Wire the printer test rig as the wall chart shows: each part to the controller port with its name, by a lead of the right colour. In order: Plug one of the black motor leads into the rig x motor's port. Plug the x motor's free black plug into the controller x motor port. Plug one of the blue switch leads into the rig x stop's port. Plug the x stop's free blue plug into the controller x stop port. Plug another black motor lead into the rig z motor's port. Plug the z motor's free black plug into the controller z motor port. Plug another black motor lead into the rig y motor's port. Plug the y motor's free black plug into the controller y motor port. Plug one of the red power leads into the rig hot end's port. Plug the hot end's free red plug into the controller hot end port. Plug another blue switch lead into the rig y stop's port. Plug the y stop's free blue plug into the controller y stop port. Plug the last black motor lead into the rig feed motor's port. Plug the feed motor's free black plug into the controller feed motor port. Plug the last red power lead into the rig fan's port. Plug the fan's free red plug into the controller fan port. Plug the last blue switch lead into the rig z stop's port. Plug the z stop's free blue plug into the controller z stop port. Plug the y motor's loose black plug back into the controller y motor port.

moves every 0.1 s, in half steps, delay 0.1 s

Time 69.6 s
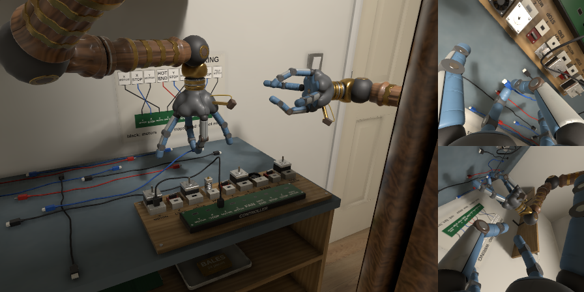C521 R546544488401500487500400500023t500479679i646500658m500522679r356500660e680537415 L482577470500600501546501411006t500513678i617500677m500487678r384500677e418502384

R454502475 L433400459e451452461
R423504457 L431402459e455452459
R401506444 L431404459e457452457
R389506438 L441418463e465458463
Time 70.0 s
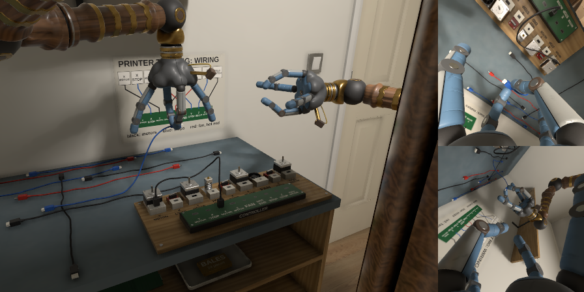C521 R537545483401500486500400500023t500479679i646500658m500522679r356500660e677539416 L469558462500600501545501411006t500513678i617500677m500487678r384500677e409495376

R385508438500500498500 L456440473e476468476
R385508438 L476464486
R385506440e443522533 L490484494
R383506448e435518543
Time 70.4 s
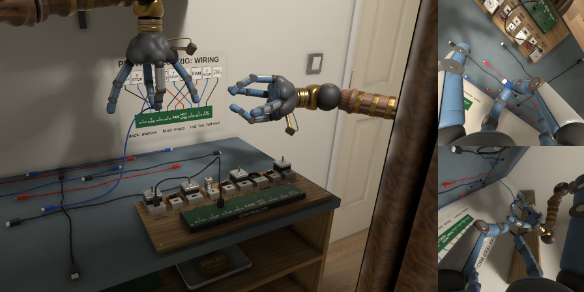C521 R511546470401500486500400500023t500479679i646500658m500522679r356500660e667544421 L459545457501600501545500411006t500513678i617500677m500487678r384500677e403488369

R381504462e425514555
R388500472e421510555
R406500480e429506547
R418500487e435502543
